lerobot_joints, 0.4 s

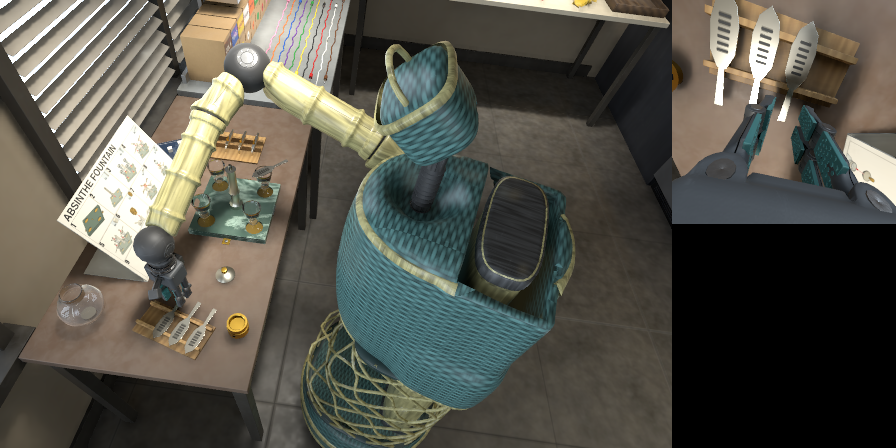R joints 111 1 63 103 106 61 2, 581 230 835, 1 0 -100, 100 0 1, 34. Torso joints 571. Base. Camera 35 593 1869, 19 -59 -78, -92 -39 7
{"j1.pos": 110.8, "j2.pos": 0.9, "j3.pos": 63.4, "j4.pos": 102.7, "j5.pos": 106.4, "j6.pos": 61.3, "j7.pos": 2.4, "grip.pos": 30, "t1.pos": 570.5, "forward.pos": 0.0, "left.pos": 0.0, "turn_left.pos": 0.0}

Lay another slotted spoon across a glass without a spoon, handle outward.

{"j1.pos": 109.8, "j2.pos": 0.4, "j3.pos": 62.6, "j4.pos": 102.1, "j5.pos": 105.5, "j6.pos": 60.5, "j7.pos": 2.6, "grip.pos": 30, "t1.pos": 570.5, "forward.pos": 0.1, "left.pos": 0.0, "turn_left.pos": 0.0}
